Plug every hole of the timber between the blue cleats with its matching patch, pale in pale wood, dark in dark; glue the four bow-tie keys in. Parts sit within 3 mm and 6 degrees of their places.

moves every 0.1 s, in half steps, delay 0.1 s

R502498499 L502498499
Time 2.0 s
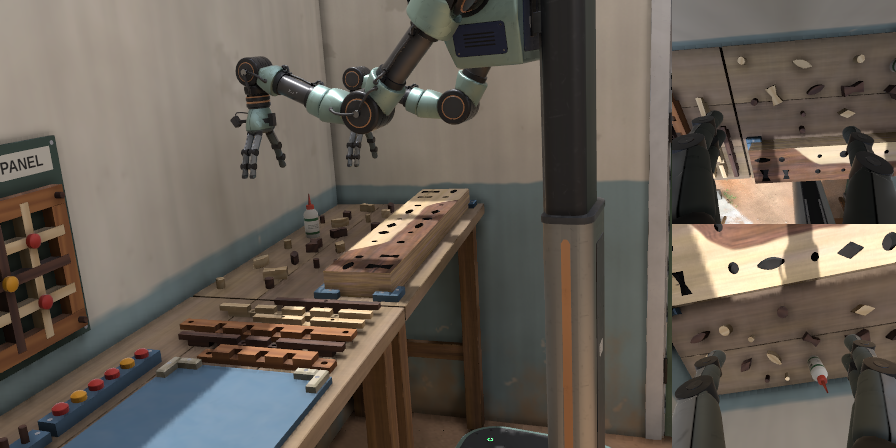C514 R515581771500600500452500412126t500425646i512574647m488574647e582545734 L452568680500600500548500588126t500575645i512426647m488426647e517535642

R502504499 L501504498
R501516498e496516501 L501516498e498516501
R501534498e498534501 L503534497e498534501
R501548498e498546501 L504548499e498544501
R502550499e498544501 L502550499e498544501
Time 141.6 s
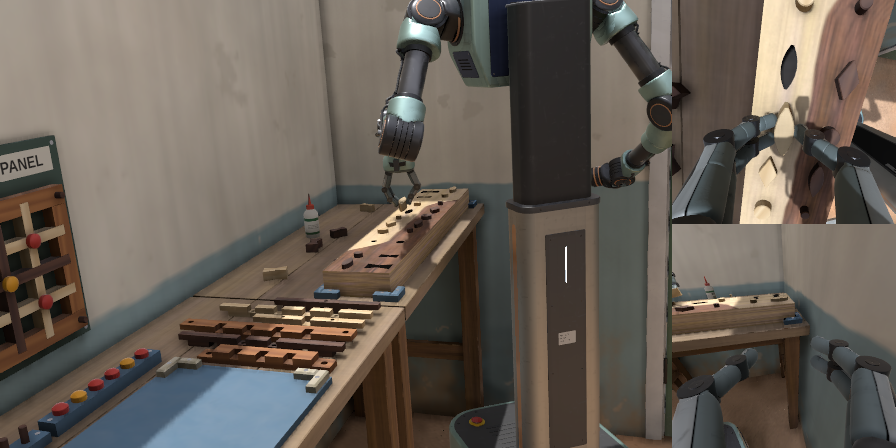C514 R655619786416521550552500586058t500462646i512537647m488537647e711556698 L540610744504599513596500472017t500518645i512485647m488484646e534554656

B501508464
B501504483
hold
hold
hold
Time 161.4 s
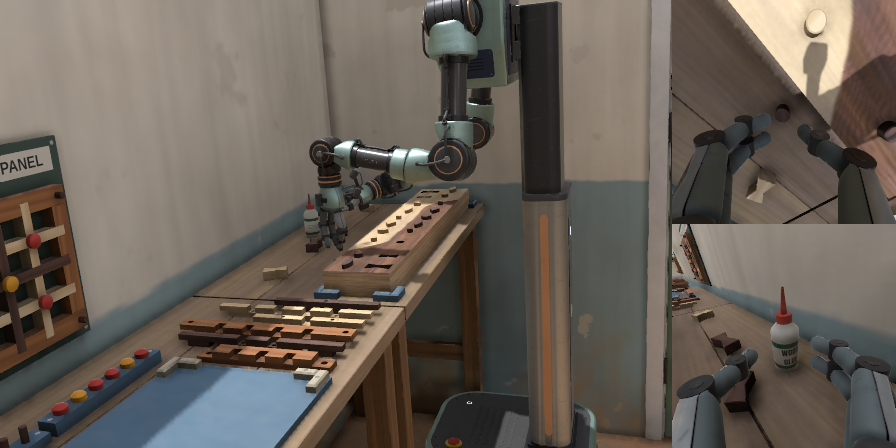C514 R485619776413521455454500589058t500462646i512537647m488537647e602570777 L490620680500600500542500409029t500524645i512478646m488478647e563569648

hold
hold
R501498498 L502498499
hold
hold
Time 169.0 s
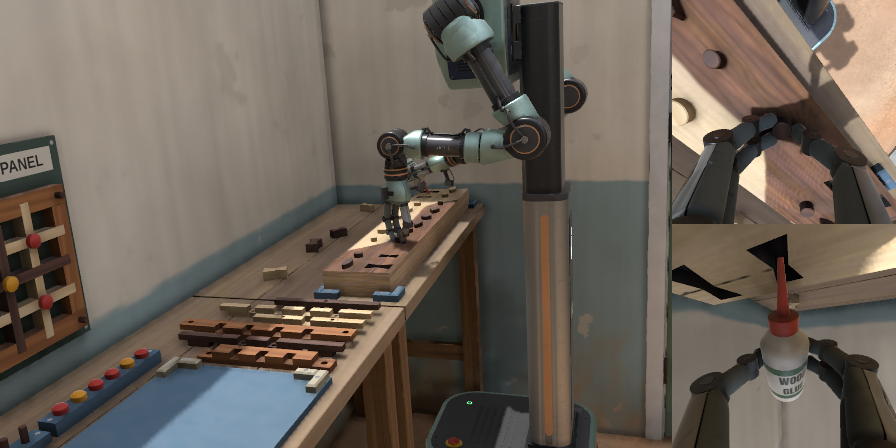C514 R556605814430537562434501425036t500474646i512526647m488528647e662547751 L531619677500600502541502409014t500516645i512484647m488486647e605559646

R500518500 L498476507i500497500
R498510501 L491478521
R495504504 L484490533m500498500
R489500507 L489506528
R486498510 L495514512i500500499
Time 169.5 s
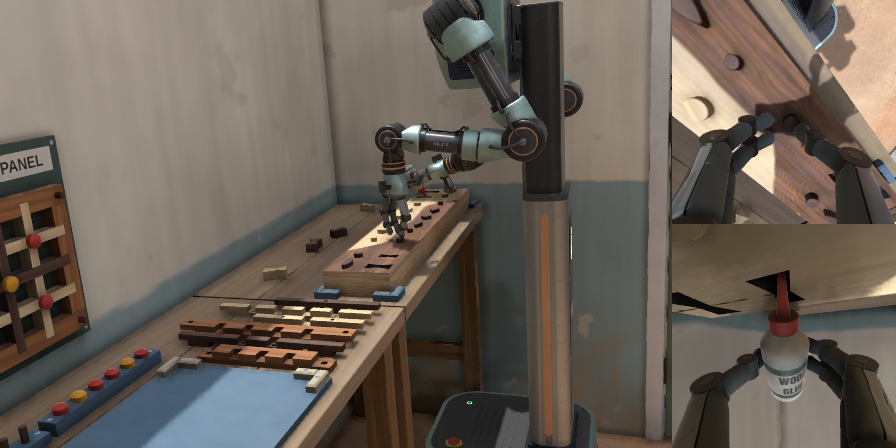C514 R555610814430536561435501424036t500474646i512526647m488528647e661549753 L530615681500600502541502409022t500520645i512480647m488482647e605560654

R484498509 L500512500t500501500m500499500
R484498509
R485498506
R487498506
R493490504 Lt500504502
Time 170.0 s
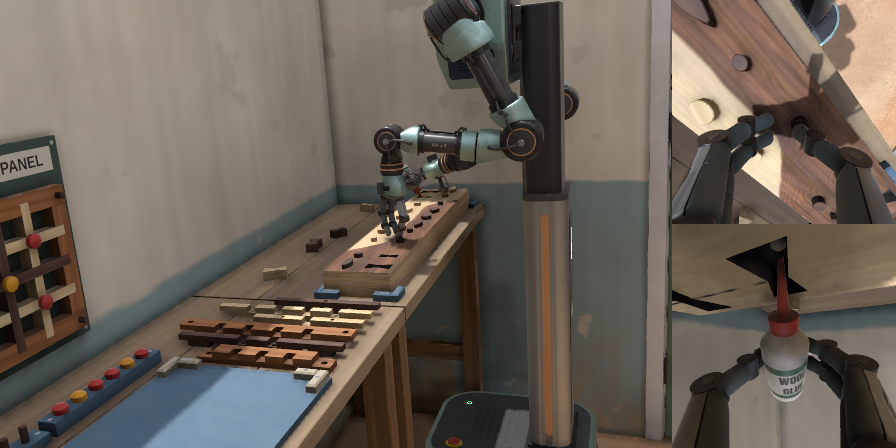C514 R551609817430536561435501424036t500474646i512526647m488528647e658552755 L529616682500600501541501409021t500518644i512481646m488481647e605561657

R496478501
R499466498 Lt500504502
R499460498 Lt500505503
R499470498
hold
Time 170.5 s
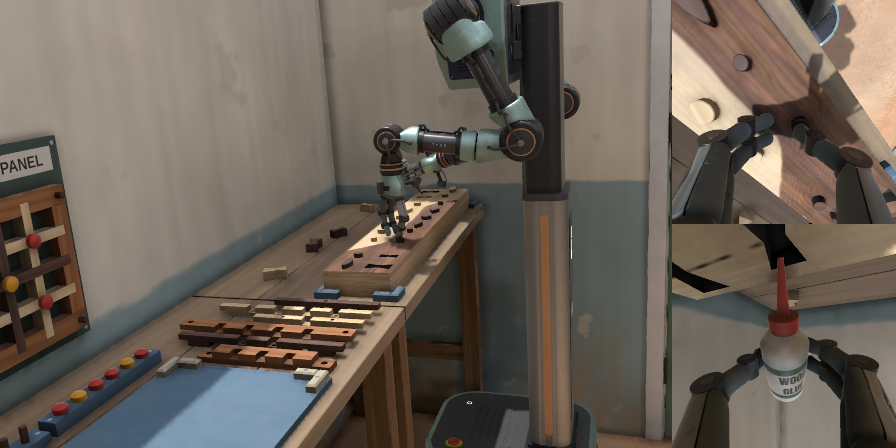C514 R551604817430536561435501424036t500474646i512526647m488528647e660551755 L529616682500600501541501409021t500519645i512481646m488481647e605561657

Lt500506502
hold
Lt500507502
hold
R498498499
Lt500507502
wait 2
R505496505500504500500 L491500498500498500500t500510502i500498500m500498500
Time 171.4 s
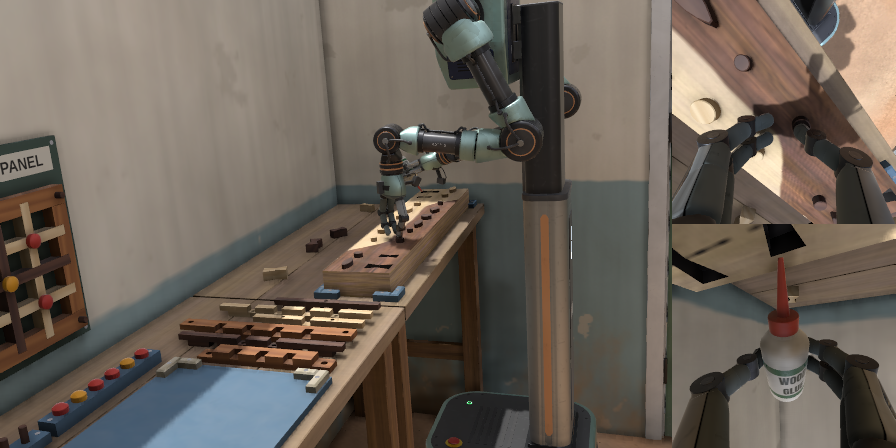C514 R551602817430536561435501424036t500474646i512526647m488528647e660551755 L529616683500600501541501409022t500520645i512481646m488481647e604561657

R514494515500506500500 L480492501
R529492531500510500500 L445486511500494500500t500509502
R543492544500516500500 L413486524500490500500t500499500
R550494553500518500500 L383488536500488500500t500495499
R548496553500518500500 L369494544500486500500t500494498
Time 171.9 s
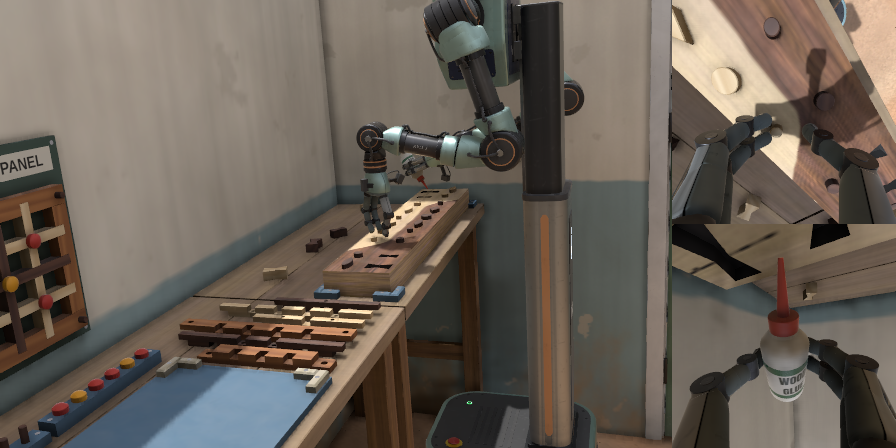C514 R558601824435536567428501431036t500474646i512526646m488528647e664549761 L516614686500600501546501411033t500528647i512479646m488479647e593566658

R536498542502514499500 L367498553500484500500
R526498526502510499500 L368500561500484500500t500498499
R513498509 L378498571500484500500
L383498580501484502500
L392498590501484502500
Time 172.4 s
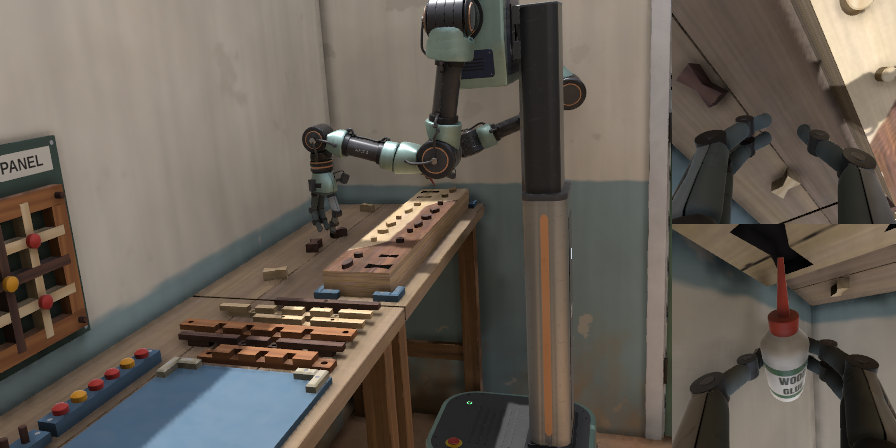C514 R565601832441536573423502437036t500474646i512526647m488528647e669545771 L483614702501600500558500418028t500523645i512479646m488479647e558569671

L399498599501486502500
R500498500 L410498602501486502500
L422500594501486502500
L442500574501490502500
L465498547501494502500
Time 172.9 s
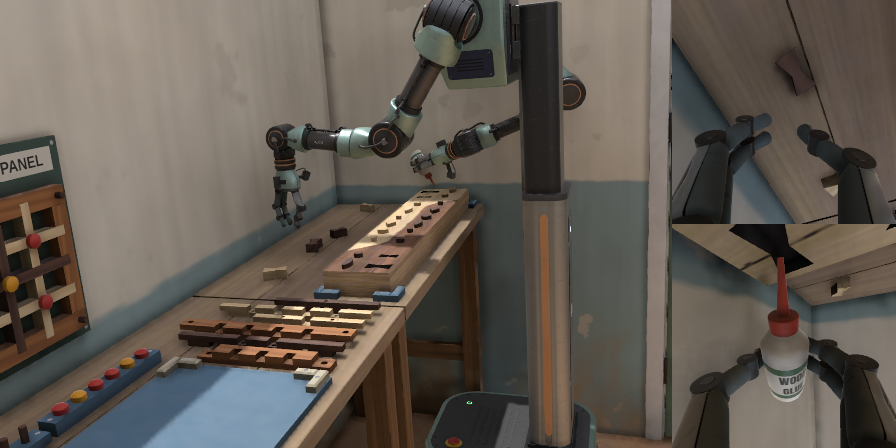C514 R565601833442536573422502437036t500474646i512526647m488528647e668546771 L458614726500600500568500426028t500523645i512479646m488479647e532557690

L485498521
L497498505
hold
hold
hold
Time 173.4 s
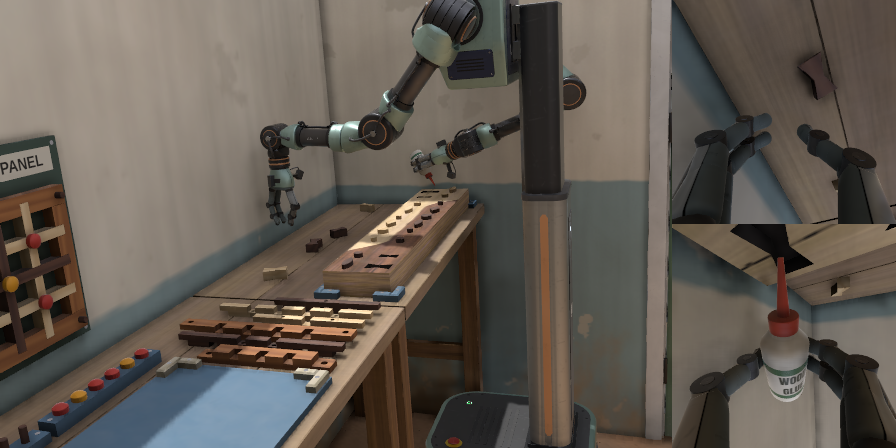C514 R565601833441536573423502437036t500474646i512526647m488528647e669545771 L455614731500600500569500428028t500523645i512479646m488479647e526551694

hold
R503498497
L501500496
R503498497
hold
L501498498
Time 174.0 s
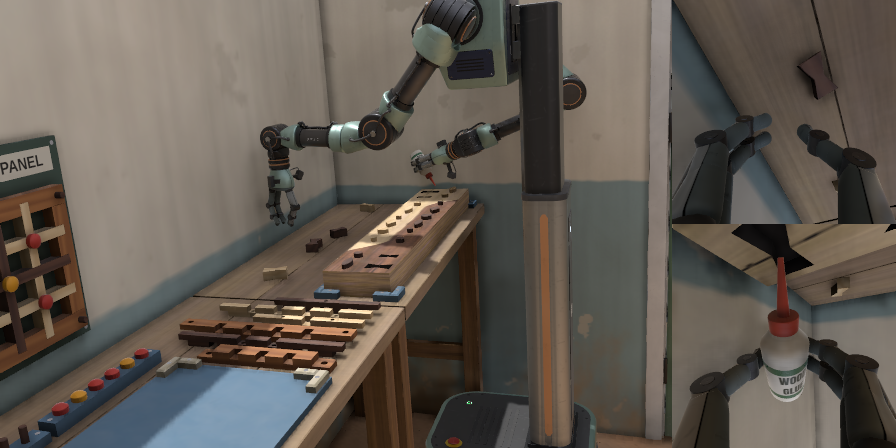C514 R565601832442536573423502437036t500474646i512526647m488528647e669545771 L455614731500600500569500428028t500523645i512479646m488479647e526551694

R502498499
R501506502
R498520507500502500500
R496530509
R498532507
R501528502
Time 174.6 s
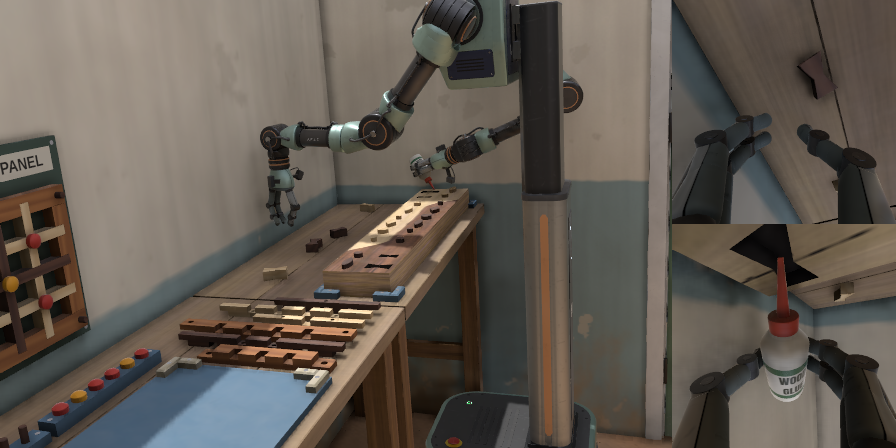C514 R564606834442536573422502438036t500474646i512526647m488528647e667547772 L455614731500600500569500428028t500523645i512479646m488479647e526552694

R502522499
R500514500
R496504501
R493498504
R488498508
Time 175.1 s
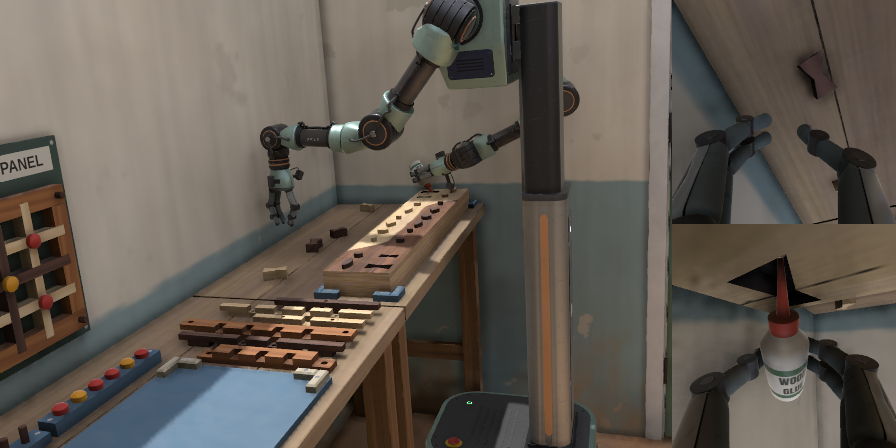C514 R564610835442536573422502438036t500474646i512526646m488528647e664550771 L455614730500600500569500428028t500523645i512479646m488479647e526552694

R486498510
R485498512
R485496512
R486498510
R493492504
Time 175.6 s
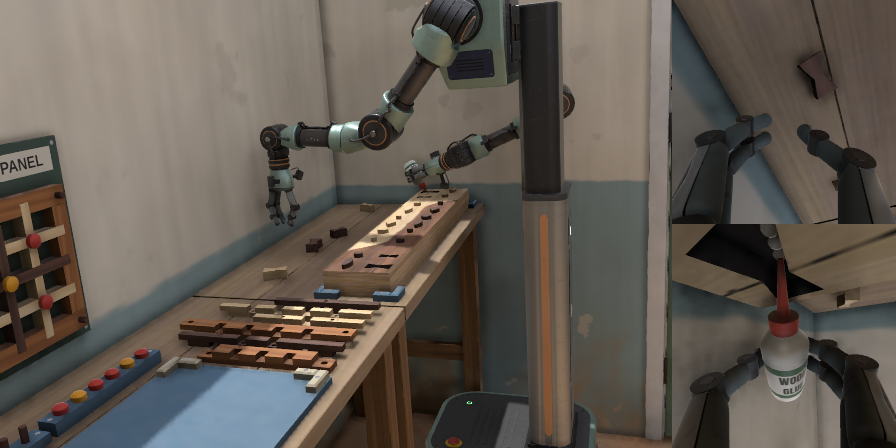C514 R560610838442536573422502437036t500474646i512526646m488528647e661552774 L455614731500600500569500428028t500523645i512479646m488479647e526552694

R498482501
R499472498
R497470497500504500500
R487470491500514500500
R472468483500526500500
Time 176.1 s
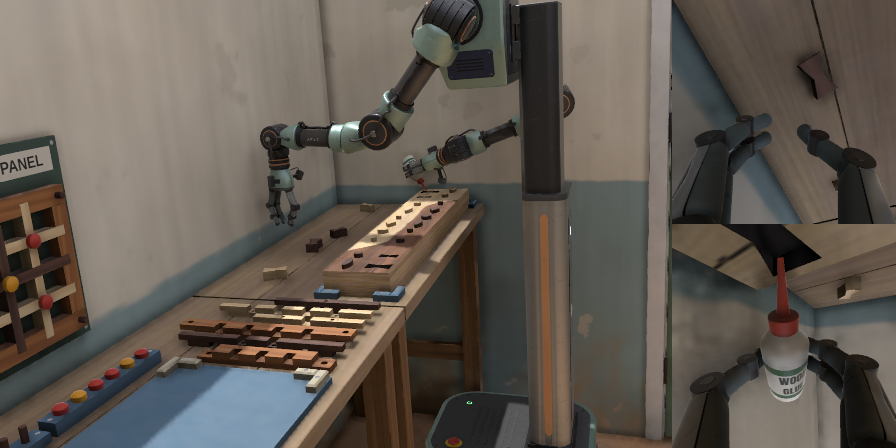C514 R558605839444536574421502439036t500474646i512526646m488528647e662552775 L455614731500600500569500428028t500523645i512479646m488479647e526552694

R465474479501530502500
R469484479501526502500
R482494486500516500500
R494498493500508500500
Ri500498500m500494498
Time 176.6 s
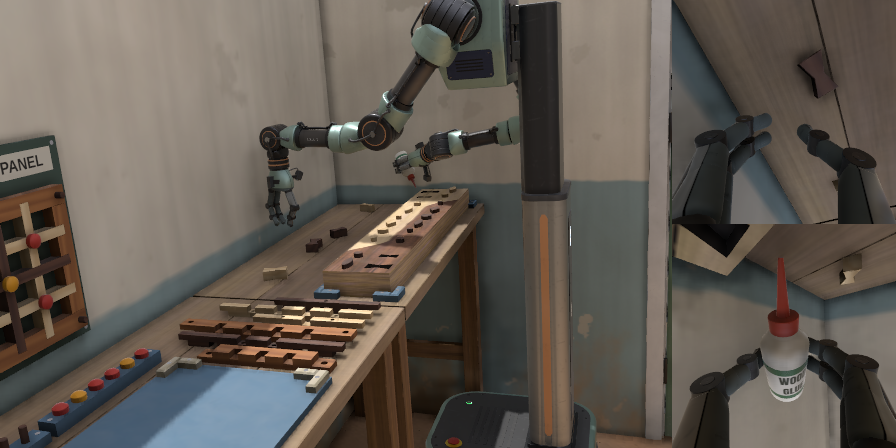C514 R551601835460536584410501456036t500474646i512526647m488528647e647560758 L455614730500600500569500428028t500523645i512479646m488479647e526552694

hold
hold
hold
hold
hold
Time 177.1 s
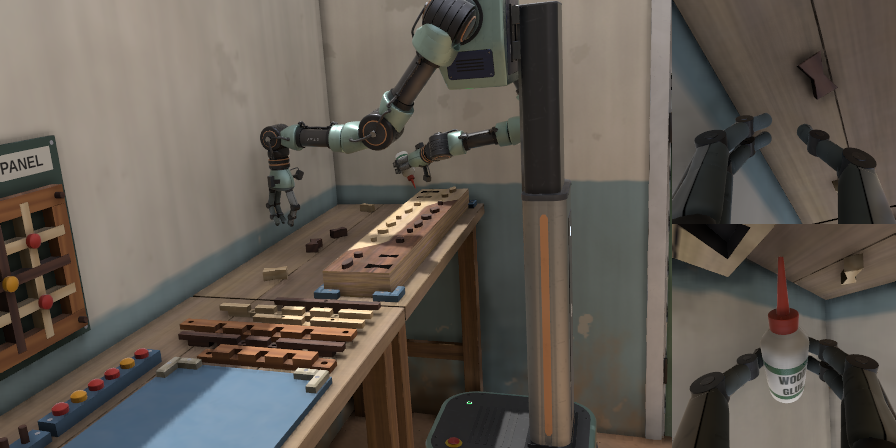C514 R552601835460536584410501457036t500474646i512526647m488528646e647560757 L455614730500600500569500428028t500523645i512479646m488479647e526552694

R502496499
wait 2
R501498498
B500500501
B499502505
B497507513
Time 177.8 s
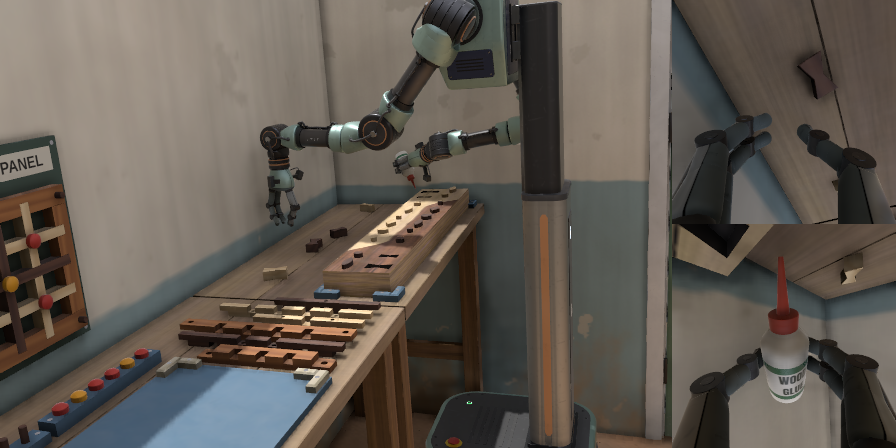C514 R552601835460536584410501457036t500474646i512526647m488528646e647560757 L455614730500600500569500428028t500523645i512479646m488479647e526552694

B495512523
B493517532
B491522541
B489526549
B487530557
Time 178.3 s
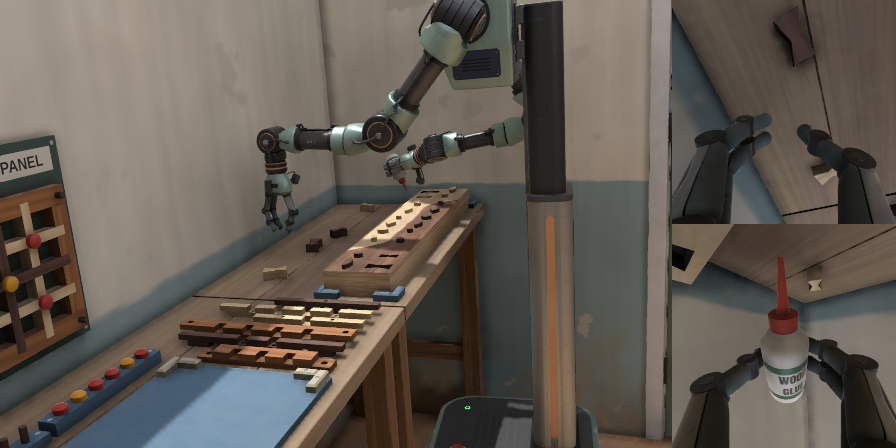C514 R541601823453536580414501449036t500474646i512526647m488528646e643560753 L454614710500600500575500434028t500523645i512479646m488479647e528552680

B485533564
B483536569
B482538574
B481541580
B480543584
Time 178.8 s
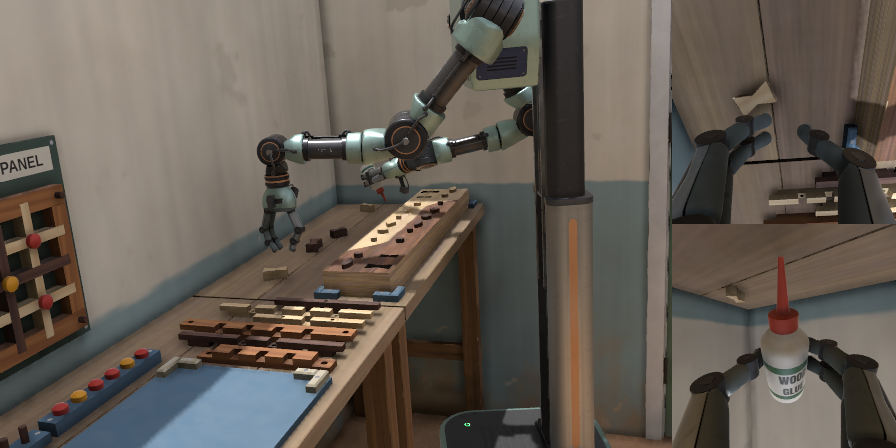C514 R519601786435536567428501430036t500474646i512526647m488528646e634560742 L461614656500600500588500453028t500523645i512479646m488479647e540552644

B479544586
B479544585
B479544586
B479544586
B480541582
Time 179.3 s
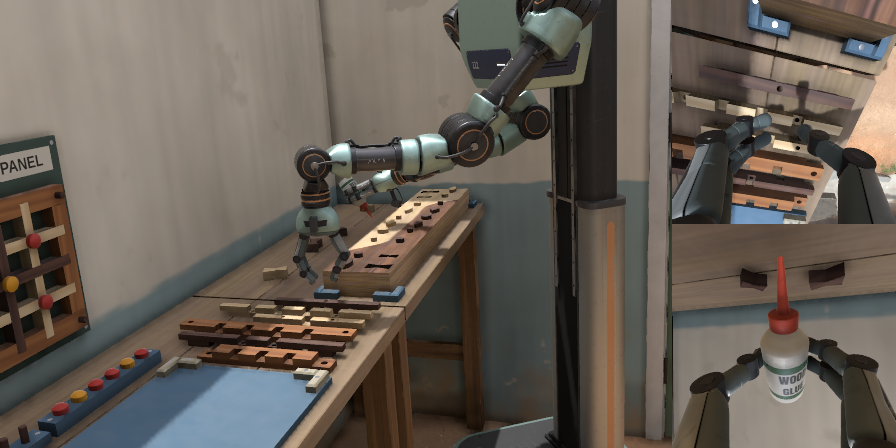C514 R504601731418536545453501412036t500474646i512526647m488528646e627560724 L488614590500600500598500482028t500523645i512479646m488479647e567552602

B480540579
B482538573
B484536568
Ri500496499 B485533563
B487528555
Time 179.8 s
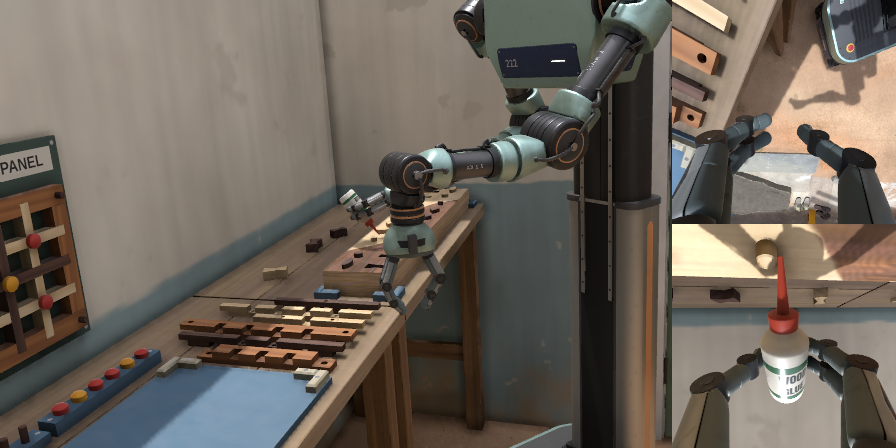C514 R506601681409536520479501402036t500474646i512526647m488528646e626560708 L529614540500600500599500510028t500523645i512479646m488479647e602552574

B489525549
B492520539
B493516531
B495511522
B498506511
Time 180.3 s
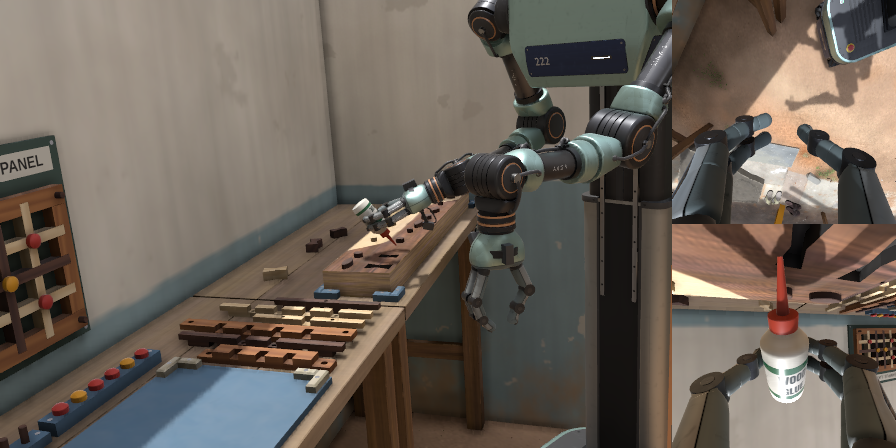C514 R514601652407536505495501400036t500474646i512526647m488528646e628560698 L560614517500600500597500526028t500523645i512479646m488479647e625552562

hold
hold
hold
hold
hold
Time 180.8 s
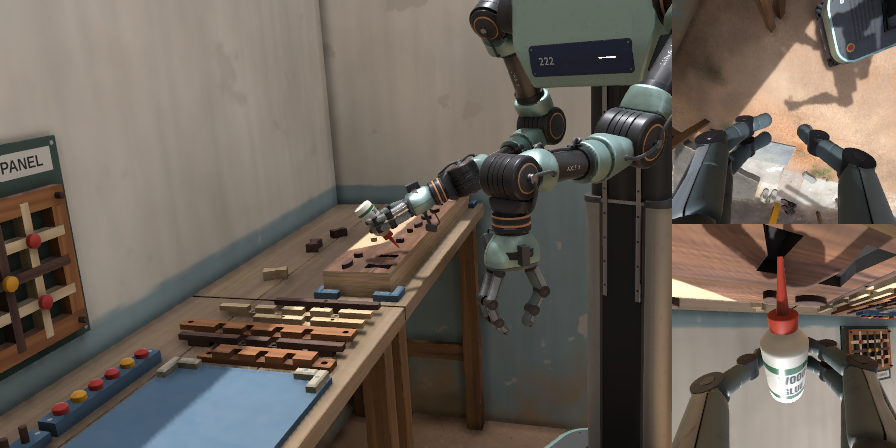C514 R514601648407536503497501400036t500474646i512526647m488528646e628560697 L563614515500600500596500528028t500523645i512479646m488479647e628551561

hold
hold
hold
hold
hold
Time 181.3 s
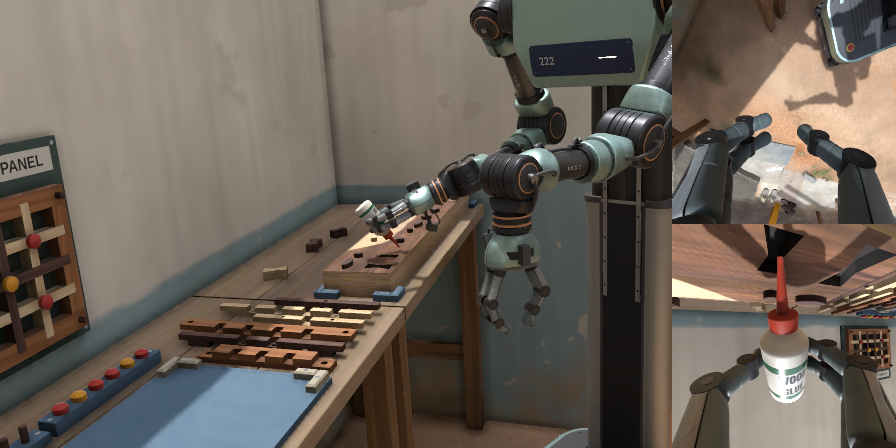C514 R515601648407536503497501400036t500474646i512526647m488528646e628560697 L563614515500600500596500528028t500523645i512479646m488479647e628552561

hold
hold
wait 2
R495512504499500496500
R489524505500498494500
R487532506500498494500
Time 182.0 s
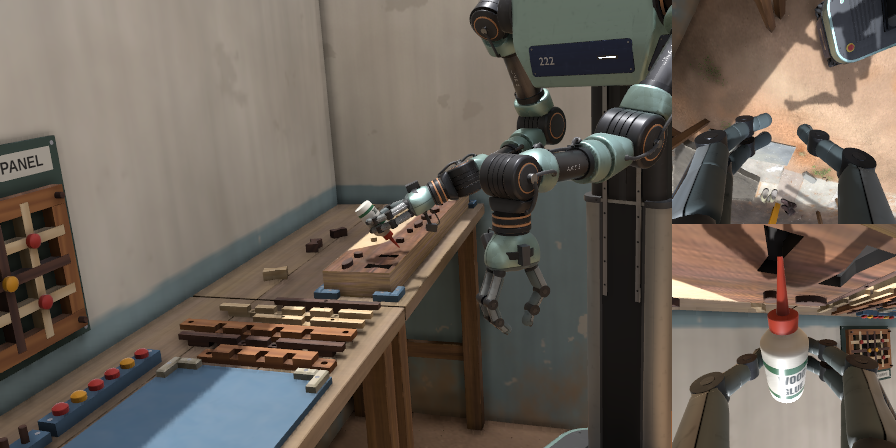C514 R514602649407537503497501400036t500474646i512526647m488528646e627560697 L563614515500600500596500528028t500523645i512479646m488479647e628552561

R493532504
R499526502
R502516501
R501508502
R496500501
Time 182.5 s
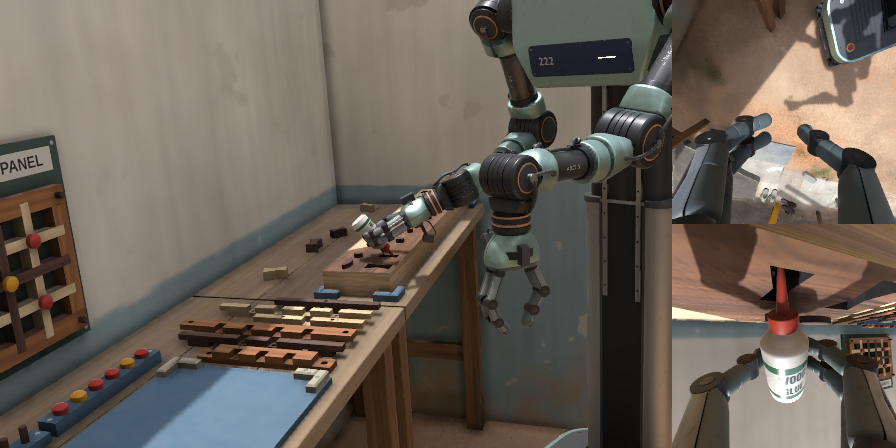C514 R512610649408539503498501400036t500474646i512526647m488528646e622561698 L563614515500600500596500528028t500523645i512479646m488479647e628552561

R490498503
R487498504
R483498505
R482498503m500495499
R486498502
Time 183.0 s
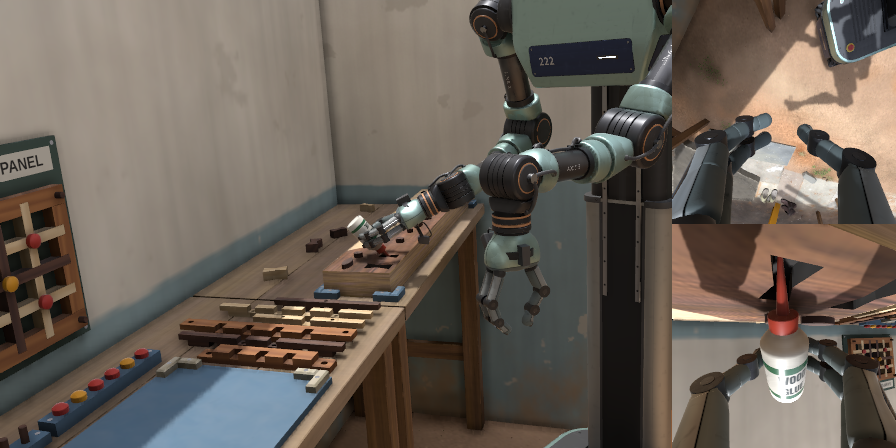C514 R509610650408539502498501400036t500474646i512526647m488528646e619562699 L563614515500600500596500528028t500523645i512479646m488479647e628552561

R490494503
R495486504
R500476500
R503474497500498500500
R504476491
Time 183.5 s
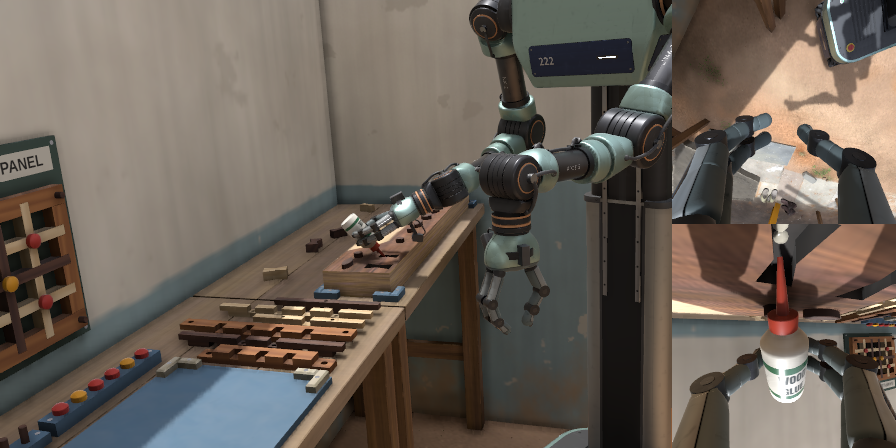C514 R506608650408539502498501400036t500474646i512526647m488528646e616562701 L563614515500600500596500528028t500523645i512479646m488479647e628552561

R502472470500492500500
R504470445499486498500
R503476422500482500500
R503484414498480501500
R504492431498482501500
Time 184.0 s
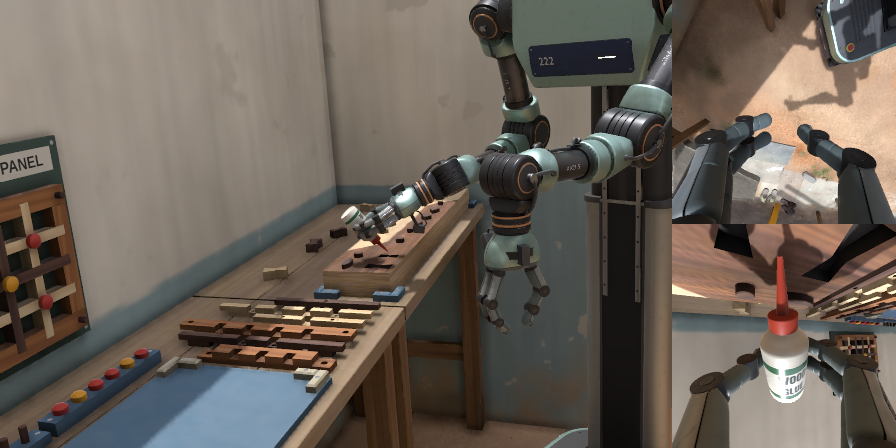C514 R506602640409540495506501400036t500474646i512526647m488528646e618564695 L563614515500600500596500528028t500523645i512479646m488479647e628552561

R504496455500488500500
R503500482501494502500
hold
hold
hold
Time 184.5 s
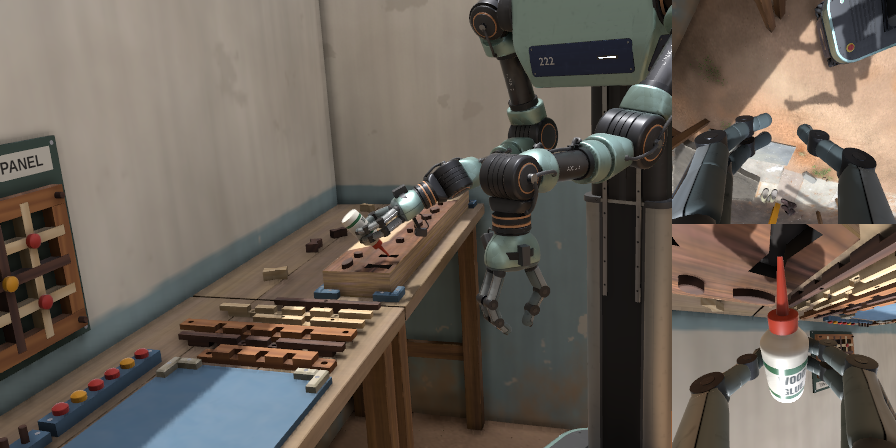C514 R507601629409539486515501401036t500474646i512526647m488528646e620565688 L563614515500600500596500528028t500523645i512479646m488479647e628552561

hold
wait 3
R503496503
hold
hold
hold
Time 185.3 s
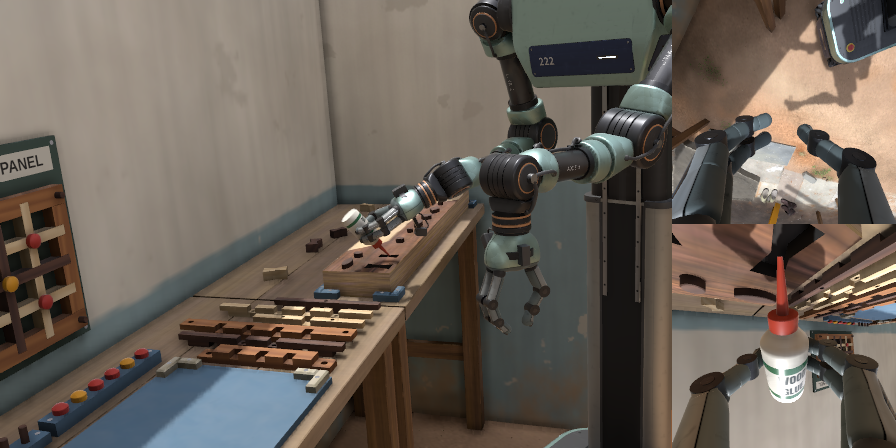C514 R507601629409539486516501401036t500474646i512526647m488528646e620565689 L563614515500600500596500528028t500523645i512479646m488479647e628552561

R494512502
R489526499
R489532499
R494532500
R499526502
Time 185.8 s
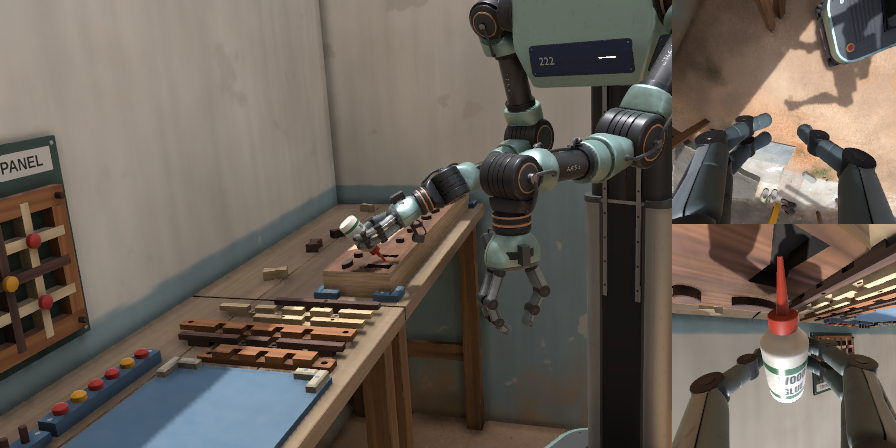C514 R505605629409539486516501401036t500474646i512526647m488528646e617566689 L563614515500600500596500528028t500523645i512479646m488479647e628552561

R502516501
R500508500
R494500500
R486498502
R482498503
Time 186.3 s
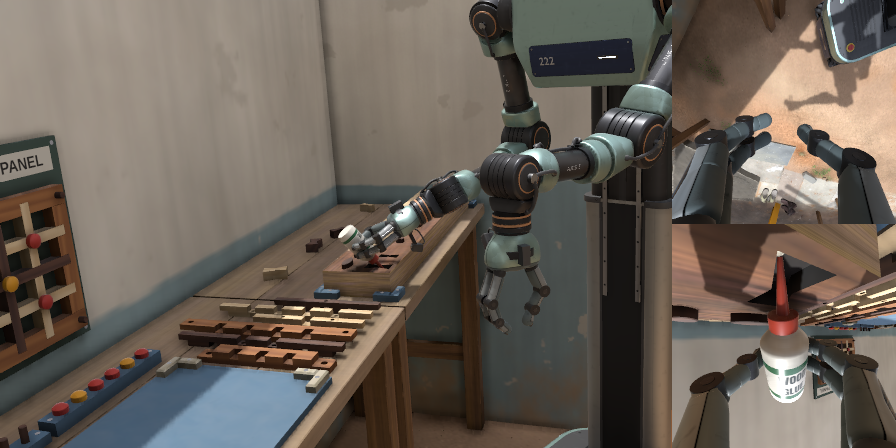C514 R504610629409539486516501401036t500474646i512526647m488528646e615566688 L563614515500600500596500528028t500523645i512479646m488479647e628552561

R480498503
R480498503
R482496503
R486496502
R492486500
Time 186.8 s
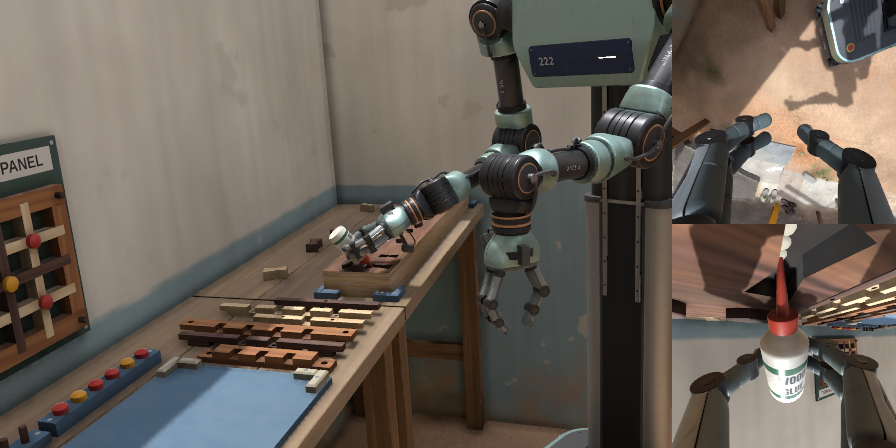C514 R498610630409539486516501401036t500474646i512526647m488528646e610567689 L563614515500600500596500528028t500523645i512479646m488479647e628552561

R498478501
R504474505502500501500
R503474512509498502500
R503476532526496505500
R499478558546492508500
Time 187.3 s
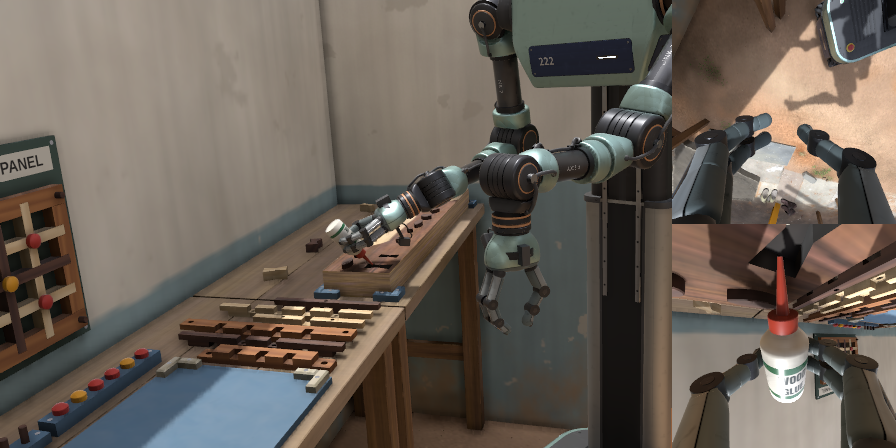C514 R497605631409539487516503401036t500474646i512526647m488528646e609567691 L563614515500600500596500528028t500523645i512479646m488479647e628552561

R501484585565488511500
R500492598574484513500t500506498m500496500
R500498604579482516500
R499498600579480516500
R499498596578480514500
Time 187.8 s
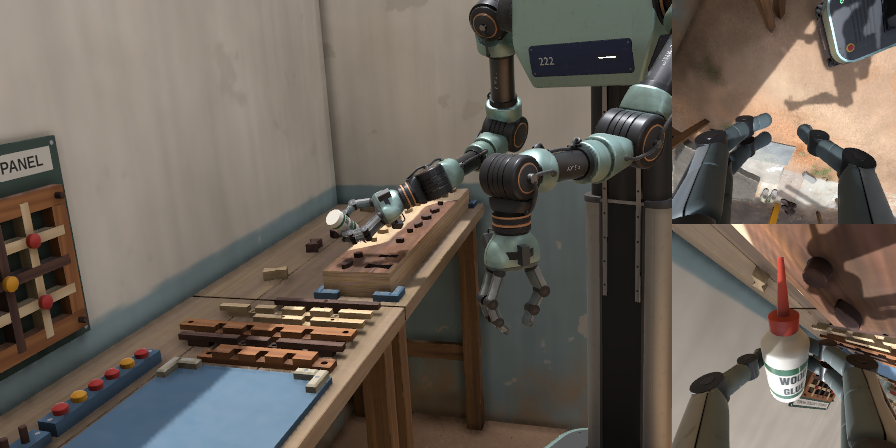C514 R496603652406535497524556421035t500475645i512526647m488529647e606561708 L563614515500600500596500528028t500523645i512479646m488479647e628552561

R500500591577480514500
R501500585574480513500t500504499m500494499
R501498581572480513500
R500498575568480512500
R501498570568480512500
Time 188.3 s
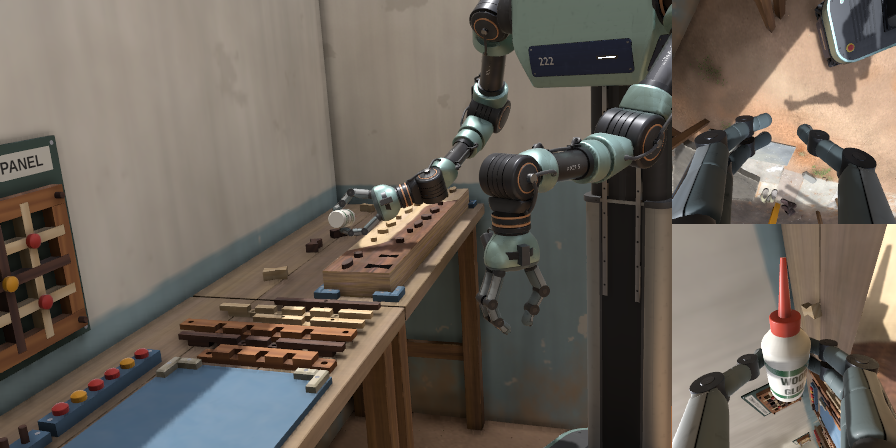C514 R496603675403525499524595479035t500475645i512527647m488529647e600549726 L563614515500600500596500528028t500523645i512479646m488479647e628552561

R502498566565478511500
R501500562563478512500
R501504558561478512500
R502508553559478511500
R504514551559476511500
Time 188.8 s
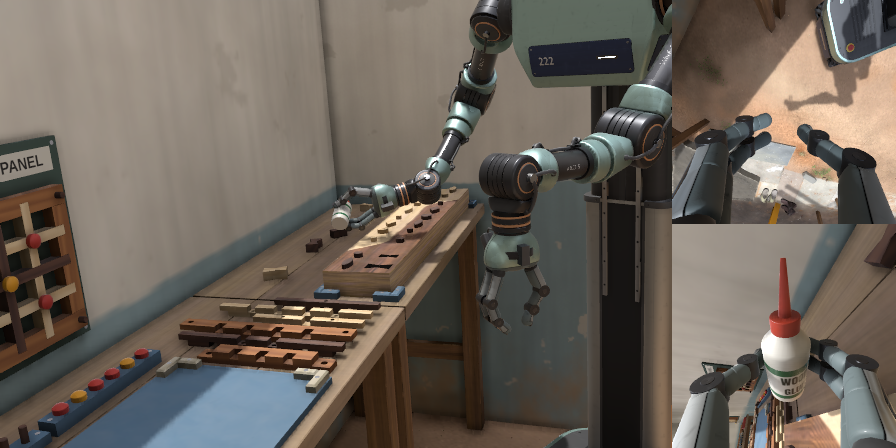C514 R495603691402517491513591539035t500475645i512527647m488529647e594538737 L563614515500600500596500528028t500523645i512479646m488479647e628552561

R501518549557476511500
R502520545555476510500
R502518545555476510500
R503518543555474510500
R505518540553474510500
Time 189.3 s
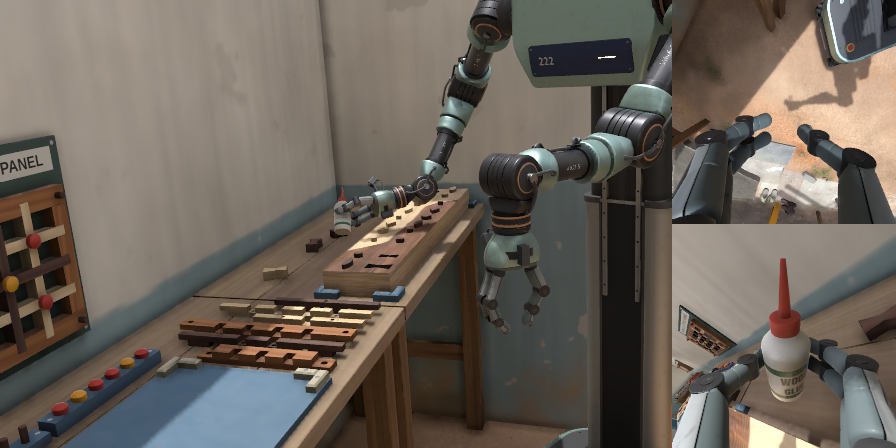C514 R495608703404516478492560579035t500475645i512527647m488529647e590533740 L563614515500600500596500528028t500523645i512479646m488479647e628552561

R505518540553472510500
R504516538550472509500
R506516538550472509500
R507516533546474508500
R505512526533480507500
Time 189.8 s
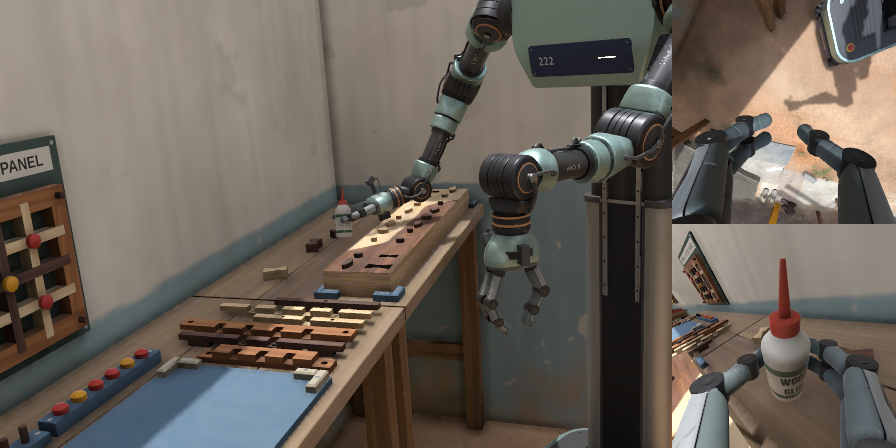C514 R496614713410522463466517593035t500475645i512526647m488529647e587531741 L563614515500600500596500528028t500523645i512479646m488479647e628552561

R504506515522488504500
R504500507511494503500
hold
hold
hold
